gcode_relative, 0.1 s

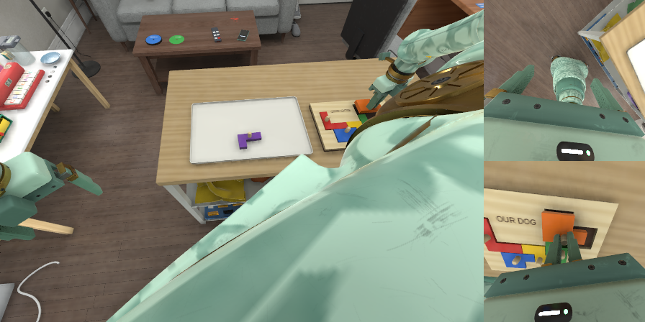R 181 -738 56, 1 0 -100, -29 -96 0, 12. L 389 143 237, 0 0 -100, 0 -100 0, 110. Head -41 62. Camera 109 -43 588, 35 -31 -88, -66 -75 0

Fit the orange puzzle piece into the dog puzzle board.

T1 G91 G1 X0.3 Y-0.1 Z-0.9 A0.0 B0.0 C0.0 S0.0
